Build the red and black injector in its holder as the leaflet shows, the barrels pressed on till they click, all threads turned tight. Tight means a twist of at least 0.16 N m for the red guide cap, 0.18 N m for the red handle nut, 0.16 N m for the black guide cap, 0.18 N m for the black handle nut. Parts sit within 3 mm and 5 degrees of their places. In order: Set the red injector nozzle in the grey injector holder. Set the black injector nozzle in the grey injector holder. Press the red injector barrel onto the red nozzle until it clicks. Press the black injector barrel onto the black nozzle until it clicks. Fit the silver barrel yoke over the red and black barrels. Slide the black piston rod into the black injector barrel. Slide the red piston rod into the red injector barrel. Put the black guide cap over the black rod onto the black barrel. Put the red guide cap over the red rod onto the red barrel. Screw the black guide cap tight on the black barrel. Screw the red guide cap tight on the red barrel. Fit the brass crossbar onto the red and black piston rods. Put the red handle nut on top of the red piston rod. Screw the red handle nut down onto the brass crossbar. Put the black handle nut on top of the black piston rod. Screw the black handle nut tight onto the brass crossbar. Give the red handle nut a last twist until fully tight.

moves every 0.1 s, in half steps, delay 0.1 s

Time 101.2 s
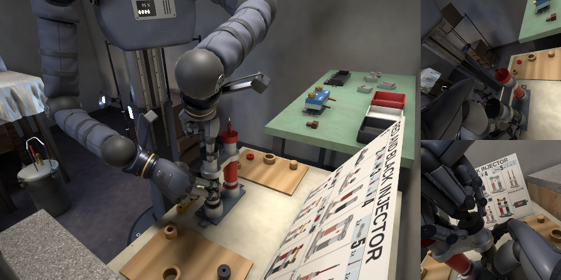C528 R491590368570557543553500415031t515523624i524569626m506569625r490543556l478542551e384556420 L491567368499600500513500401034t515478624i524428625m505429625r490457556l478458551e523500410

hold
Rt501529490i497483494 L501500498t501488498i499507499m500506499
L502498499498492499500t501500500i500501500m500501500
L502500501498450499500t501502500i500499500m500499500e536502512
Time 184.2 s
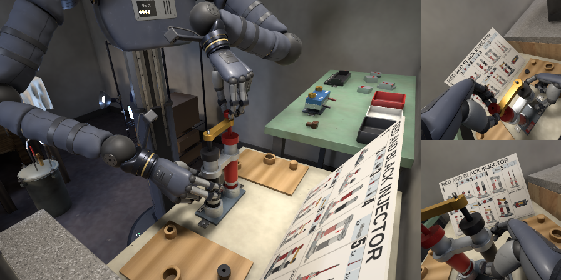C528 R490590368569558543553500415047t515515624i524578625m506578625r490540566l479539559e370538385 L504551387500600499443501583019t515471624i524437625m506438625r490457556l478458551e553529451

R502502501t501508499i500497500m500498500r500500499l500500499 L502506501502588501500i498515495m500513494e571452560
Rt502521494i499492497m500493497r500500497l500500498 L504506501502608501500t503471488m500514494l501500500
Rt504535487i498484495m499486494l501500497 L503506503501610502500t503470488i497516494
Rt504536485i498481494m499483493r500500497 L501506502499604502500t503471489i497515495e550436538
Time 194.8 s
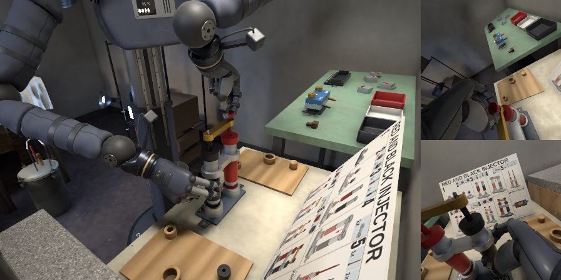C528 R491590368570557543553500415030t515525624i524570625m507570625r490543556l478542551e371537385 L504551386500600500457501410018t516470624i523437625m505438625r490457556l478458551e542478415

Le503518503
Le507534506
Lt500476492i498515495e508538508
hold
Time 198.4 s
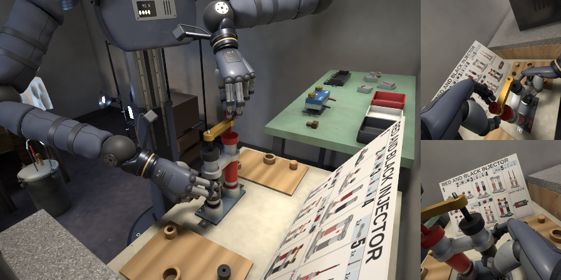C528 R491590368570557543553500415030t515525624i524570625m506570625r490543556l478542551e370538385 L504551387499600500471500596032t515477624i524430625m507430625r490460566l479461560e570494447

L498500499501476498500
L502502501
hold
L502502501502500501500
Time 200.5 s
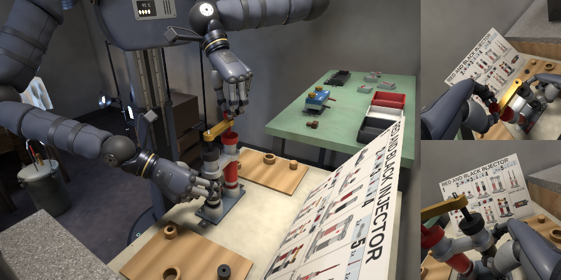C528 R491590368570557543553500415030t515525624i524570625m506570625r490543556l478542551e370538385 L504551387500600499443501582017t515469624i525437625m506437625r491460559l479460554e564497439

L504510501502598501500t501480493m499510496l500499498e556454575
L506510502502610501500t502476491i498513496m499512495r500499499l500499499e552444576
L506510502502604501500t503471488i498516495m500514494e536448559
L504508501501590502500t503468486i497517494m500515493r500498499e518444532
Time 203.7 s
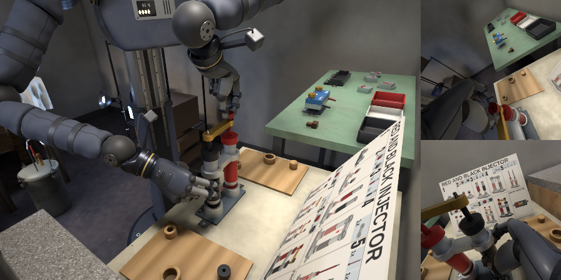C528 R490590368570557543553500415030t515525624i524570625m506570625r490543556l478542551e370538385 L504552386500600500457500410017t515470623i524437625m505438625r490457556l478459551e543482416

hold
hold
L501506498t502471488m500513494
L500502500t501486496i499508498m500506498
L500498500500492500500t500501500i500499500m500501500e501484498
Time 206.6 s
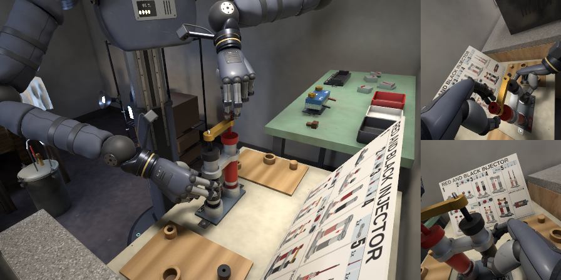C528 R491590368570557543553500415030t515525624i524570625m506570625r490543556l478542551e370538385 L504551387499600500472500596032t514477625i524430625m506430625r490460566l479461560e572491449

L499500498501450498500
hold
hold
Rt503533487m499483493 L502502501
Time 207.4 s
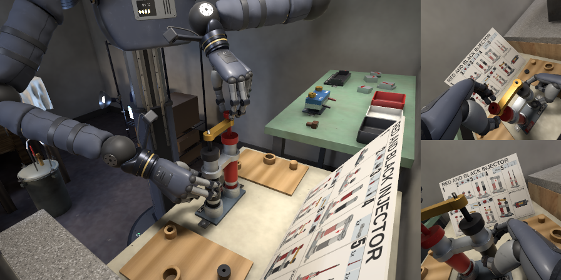C528 R491590368570557543553500415030t515525624i524570625m506569624r490543556l478542551e370538385 L504551387500600500443500582032t514477625i524430625m506430625r490460566l479461560e564497439

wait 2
Lt501494500i500505500m500505500
L501500502
Lt500494500i499505500m500505500
Lt500496500i499505500m500505500
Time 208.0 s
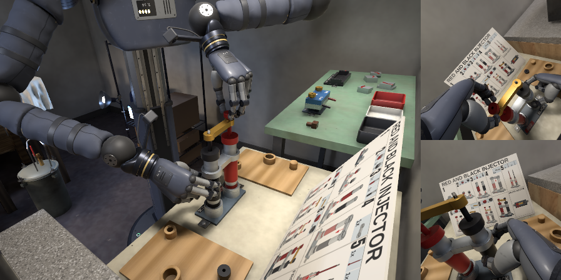C528 R491590368570557543553500415030t515525624i524570625m507570624r490543556l478542551e370538385 L504551387500600500443500582024t515473625i524434625m506433625r490460566l479461560e564497439

Lt501486495i499507498m500507497r500500499l500500499
L501502498t503471488i498513495m499513494r500500497l501500497
L501506498t504463482i497517493m499516491
L500510500500508500500t504464483i497518493m499517492r500500497l501499497
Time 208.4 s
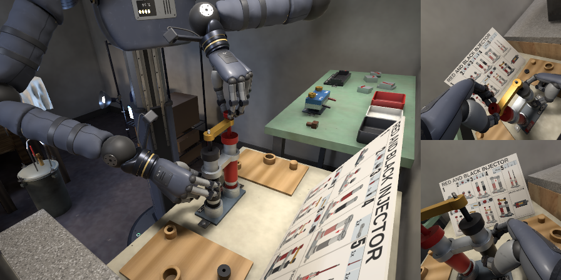C528 R491590368570557543553500415030t515525624i524570625m507570624r490543556l478542551e370538385 L504551387500600500443500582019t515470624i524436625m506435625r490460565l479461559e564497439

L502510501502546501500t504464483i497519493r500500497l501500497e529478533
L504508501502586501500m500517492r500500497l500500498e553458566
L506508502502606501500t504464482r500500497l500500498e555450579
L505510503502610501500t504465483r500500497l500500498e543446570
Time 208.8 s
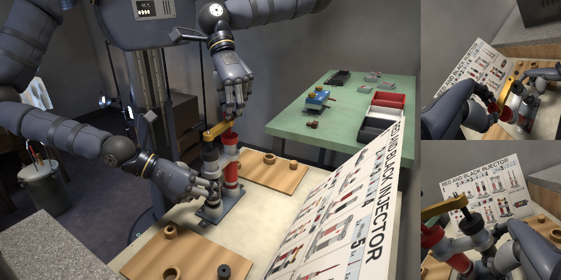C528 R491590368570557543553500415030t515525624i524570625m507570624r490543556l478542551e370538385 L504552386500600500474500596018t515468624i523436625m506436624r490460561l479461555e570492446

L504510501499596502500t503466484i498518493m499516493l500499498e525446544
L502510499501582502500t503467484r500499498l500499498e511434513
Re501502502 L504508499502574501500e498430493
L504508499500564500500t504468485i498517494r499499499l500499499
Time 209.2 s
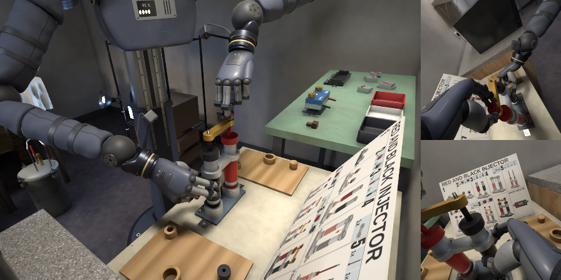C528 R491590368570557543553500415030t515525624i524570625m507570624r490543556l478542551e370538385 L504552387500600500545500589017t515468624i523436625m505436624r491460558l479460552e576478455

L505508497499554502500
L505508497502550501500r499499499l500499499e491476481
L505508497500550500500e492508483
L503508497500556500500
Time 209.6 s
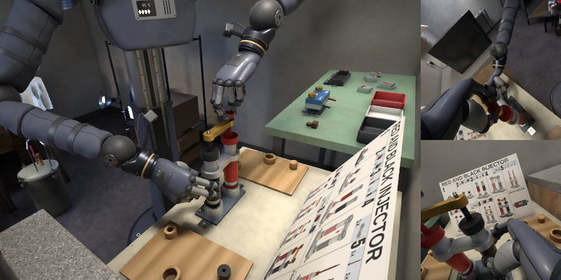C528 R491590368570557543553500415030t515525624i524570625m507570624r490543556l478542551e370538385 L505552386500600500578500562017t515468623i524436625m505436624r490459557l478459551e574469451

L502508499502568501500m500515493r500498499
L502508499502576501500
L501508498502588501500t503469486i497516494e472542451
L499508498500602500500e458530433
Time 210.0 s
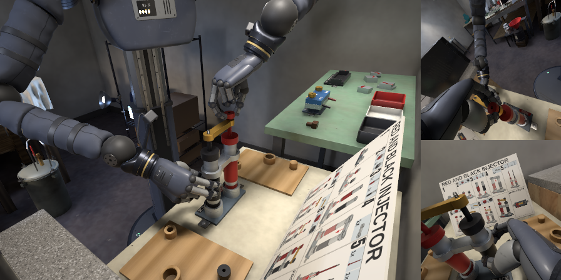C528 R491590368570557543553500415030t515525624i524570625m507570624r490543556l478542551e370538385 L505552386500600500598500518017t515468623i524436625m505436624r490457556l478458551e573478448

L499508498500608500500e447518421
L499508498502610501500e437512419
L499508498502612499500t503468485i497517494e432508424
L499508498501612498500e427502426
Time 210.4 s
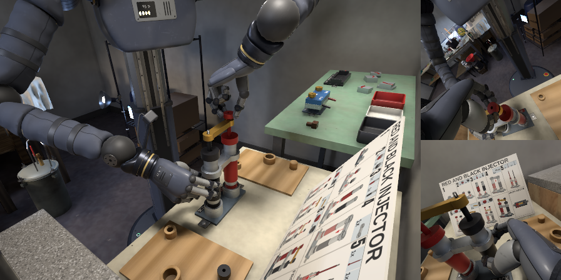C528 R491590368570557543553499415030t515525624i524570625m507569624r490543556l478542551e370538385 L505552386500600499588500452017t515468623i524436625m505436624r490457556l478458551e562482432

L498508499501612498500e433496441
L498508499500612500500e439492450
L498506499500612500500e446488461
L500508500501610498500
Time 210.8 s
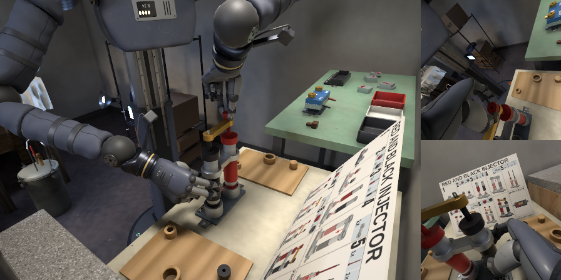C528 R491590368570557543553500415030t515525624i524570625m507569624r490543556l478542551e370538385 L504552386499600499512499401017t515468623i525437625m505436624r490457556l478458551e548481419

L500508500501578498500
L500506500502534499500
hold
hold
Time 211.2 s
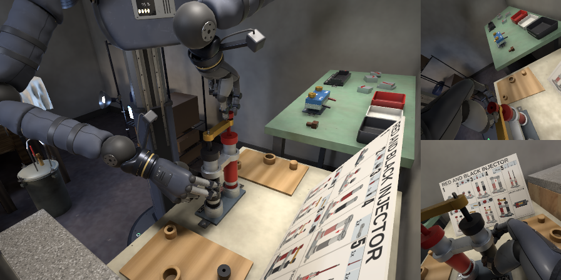C528 R490590368570557543553500415030t515525624i524570625m507570624r490543556l478542551e371537385 L504552386500600500458500409017t515468623i525437625m504435624r490457556l478458551e542479415

hold
hold
Le503514503
Le507530506
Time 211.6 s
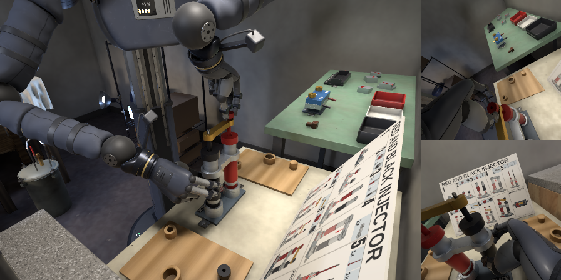C528 R491590368570557543553500415030t515525624i524570625m507569624r490543556l478542551e371537385 L504552386500600500457500410017t515468623i525437625m504435624r490457556l478458551e542479415

Le505536505
Li496518493m501517493
hold
hold
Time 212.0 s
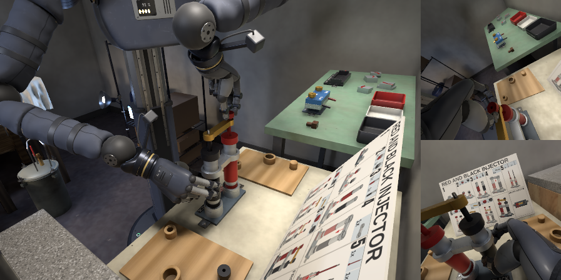C528 R491590368570557543553500415030t515525624i524570625m507569624r490543556l478542551e370538385 L504552386500600501457501410017t515468623i525437625m505435624r490457556l478458551e543484416

L500502500t502474490i496514495m500514495
L500498500500492500500t500490497i498506498m500505498e502482501
L502498499498454499500t500501500i501500500m500499500e512484508
L502498499498412499500t501501500i501498500m500498500e528500518
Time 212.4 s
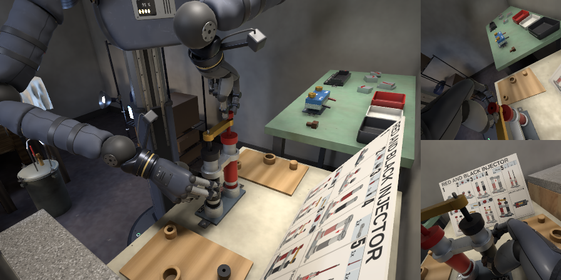C528 R491590368570557543553500415030t515525624i524570625m507569624r490543556l478542551e370538385 L504552386501600500464500407019t514469624i524436625m505435625r490457556l478458551e543482416

L504500499499394502500t501502500i500497500m500497500
L504500499499392502500t501503500i500496500m500497500e553514541
L504500499500390500500t501506500i499495500m500496500r500500503l500501501
L504500501500390500500m501498500r500502506l501502506
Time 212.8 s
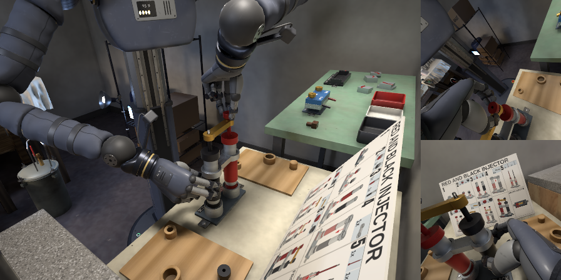C528 R491590368570557543553500415030t515525624i524570625m507569624r490543556l478542551e370538385 L504552386500600500532500405025t515472624i525432625m505431625r490457556l478458551e551484422

L504500501499392502500i499499500m501500500r500504505l500501504
L504500501499392502500r500502505l500501503
L501502502500390500500t500501501r500499503l501501503e560500585
L501502502500392500500r500499503
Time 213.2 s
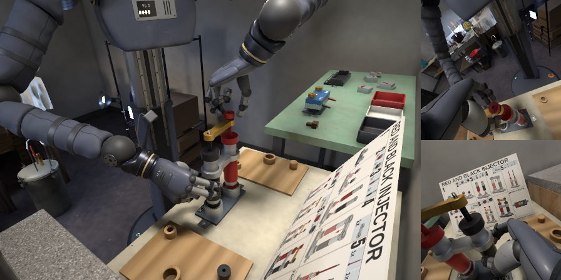C528 R491590368570557543553500415030t515525624i524570625m507569624r490543556l478542551e370538385 L505552386501600501595500470032t515476624i524430625m506430625r490460563l478460556e566487437

L501500502498404501500r500500502l501501502e541476569
L501500502498414499500l500500502
L499500502498422499500r500501501
L498500501499434502500
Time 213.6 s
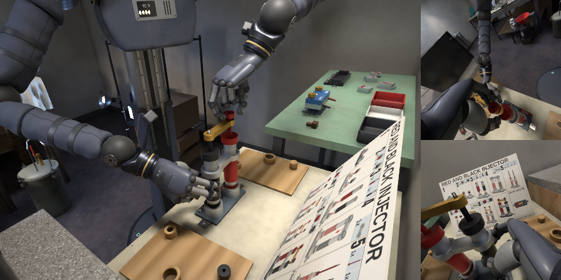C528 R491590368570557543553500415030t515525624i524570625m507569624r490543556l478542551e370538385 L505552386501600500591499540032t515477625i524430625m506430625r490459565l479461559e575482452

L498500501499442502500e506466510
L500500500500444500500
L499500502500440500500
L499502502502434501500
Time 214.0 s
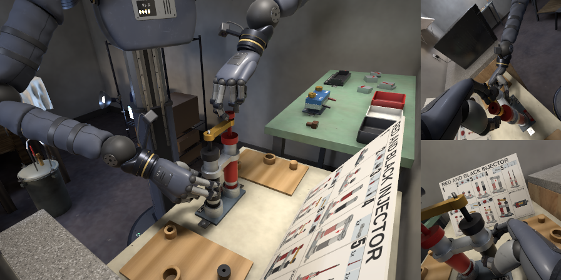C528 R491590368570557543553500415030t515525624i524570625m507569624r490543556l478542551e370538385 L505551387500600500569500572032t515477625i524430625m506430625r490460566l479461559e576476455

L501500498500430500500
L501500498500422500500e492544485
L499500498500408500500
L497500495499396498500e459552431
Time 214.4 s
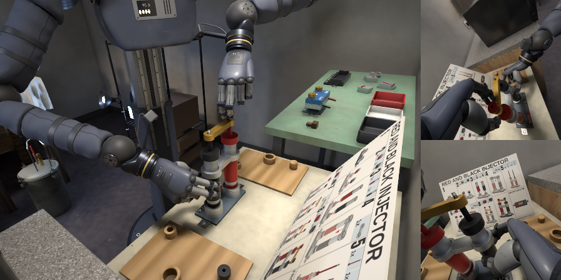C528 R491590368570557543553500415030t515525624i524570625m507569624r490543556l478542551e370538385 L505552387499600501513499599032t515477625i524430625m506430625r490460566l479461559e576485455

L497500497499390498500
L499500498500406500500e444540425
L500500500501450498500
L500502500501486498500
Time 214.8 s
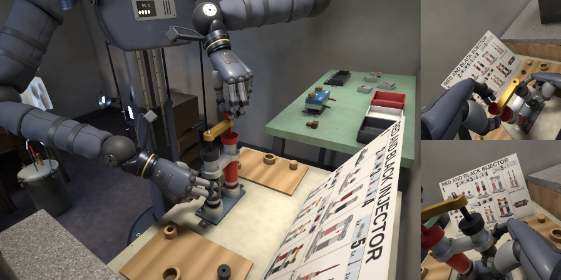C528 R491590368570557543553500415030t515525624i524570625m507569624r490543556l478542551e370538385 L504551387499600499445500584032t515477625i524430625m506430625r490460566l479461559e566495440

L502502501
hold
hold
Lt500497500i500501501m500502501
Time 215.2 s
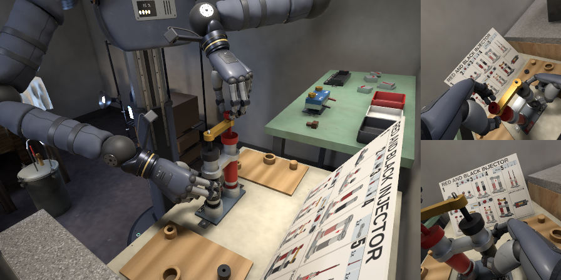C528 R491590368570557543553500415030t515525624i524570625m507569624r490543556l478542551e370538385 L504551387500600499443501582032t515477625i524430625m506430625r490460566l479461559e565496439

Lt500494500i500509501m500504501
Li500504500m500505500
Lt500495500i499506500m500506500
Lt500496499i499504499m500502499
